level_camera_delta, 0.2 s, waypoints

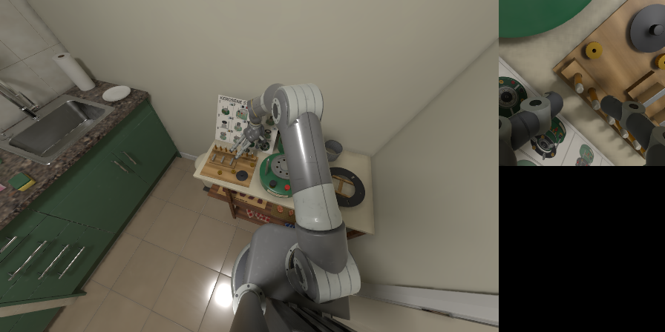R 21 777 627, -5 100 -4, -87 -7 -49, 40, tips 0 -32 176, 30 124 157, 0 31 178, -30 125 157. Base. Camera 1709, 0 84 54, 100 0 0

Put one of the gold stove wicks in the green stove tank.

R500509500501500501499t500500500i500500500m500500500r500500501 B500500500
